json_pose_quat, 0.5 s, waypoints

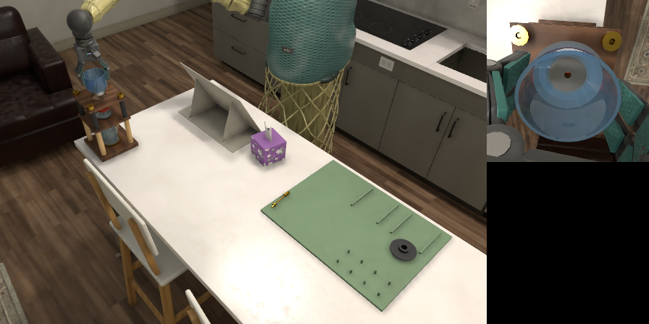R 876 -533 365, 0 0 -100, 83 -56 0, 85. Base. Camera 1872 678 1250, -65 -35 -67, -48 88 1
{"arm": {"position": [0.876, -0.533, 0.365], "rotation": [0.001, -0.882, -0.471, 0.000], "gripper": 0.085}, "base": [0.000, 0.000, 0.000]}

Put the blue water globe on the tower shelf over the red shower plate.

{"arm": {"position": [0.864, -0.550, 0.349], "rotation": [0.002, -0.884, -0.467, -0.004], "gripper": 0.076}}
